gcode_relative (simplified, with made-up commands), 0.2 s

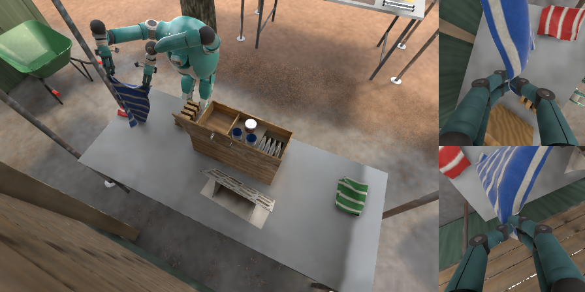R 607 -144 479, 48 23 -85, 18 92 35, 0, tips 0 -2 144, 12 1 146, -12 2 147. L 532 22 377, 42 -18 -89, -88 -33 -35, 0, tips 0 5 146, 12 -2 147, -12 -2 146. Base. Camera 1235 861 1382, -43 -23 -87, -42 91 -3

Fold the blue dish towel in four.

T1 G91 G1 X-2.2 Y-0.8 Z-0.7 A0.5 B0.5 C-1.9 S0.2
T2 G91 G1 X-1.5 Y0.8 Z1.2 A0.2 B0.3 C-0.5 S0.0
